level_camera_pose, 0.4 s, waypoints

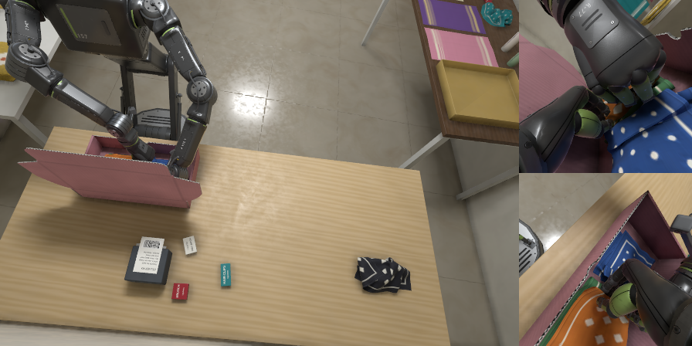R -372 1042 519, -45 89 -11, 89 44 -10, 0, tips 14 30 124, 20 45 124, 5 47 125, -13 47 122, -28 49 110. L -377 1046 421, -44 89 -9, 90 43 -10, 0, tips 17 -40 124, 21 -55 125, 4 -49 127, -12 -47 122, -27 -49 109. Base. Camera 1082, 9 90 42, 100 -10 0
R407760380455589489589544490000t500500500i500500500m500500500r500500500l500500500 L406762355456589491590543490000t500500500i500500500m500500500r500500500l500500500 B500500500

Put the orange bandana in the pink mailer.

R407760380455589490589544489000t502504499i501511501m499510500r500512500l499512501 L406761355456589491590543490004t499505499i500493500m500491499r500488500l498489501
